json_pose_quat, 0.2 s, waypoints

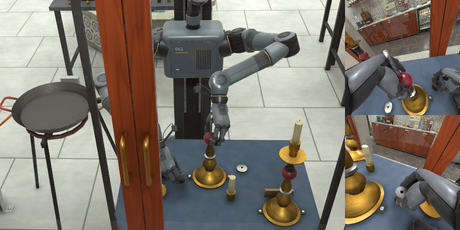R 673 -70 53, -3 47 -88, 100 8 1, 17, tips 16 28 123, 25 63 125, 6 60 124, -13 42 57. L 634 54 221, 11 -30 -95, -94 -35 0, 50, tips 17 -11 124, 26 -77 125, 6 -77 125, -14 -43 57. Base. Camera 1890 -47 1314, -79 -3 -61, -1 100 -3
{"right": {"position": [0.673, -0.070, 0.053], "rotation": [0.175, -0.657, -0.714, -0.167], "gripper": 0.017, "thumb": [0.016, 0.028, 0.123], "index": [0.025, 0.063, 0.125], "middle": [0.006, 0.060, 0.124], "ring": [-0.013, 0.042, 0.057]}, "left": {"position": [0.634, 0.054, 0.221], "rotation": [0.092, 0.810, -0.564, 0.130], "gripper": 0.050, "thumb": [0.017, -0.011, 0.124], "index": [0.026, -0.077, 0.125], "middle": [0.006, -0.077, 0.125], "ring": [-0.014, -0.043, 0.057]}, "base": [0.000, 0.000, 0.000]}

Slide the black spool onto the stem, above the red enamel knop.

{"right": {"position": [0.671, -0.067, 0.100], "rotation": [0.173, -0.666, -0.705, -0.170], "gripper": 0.002, "thumb": [0.018, 0.039, 0.121], "index": [0.024, 0.055, 0.123], "middle": [0.006, 0.056, 0.122], "ring": [-0.013, 0.042, 0.056]}, "left": {"position": [0.632, 0.059, 0.226], "gripper": 0.053, "thumb": [0.017, -0.009, 0.124], "index": [0.026, -0.079, 0.125], "middle": [0.006, -0.079, 0.125], "ring": [-0.013, -0.043, 0.057]}}
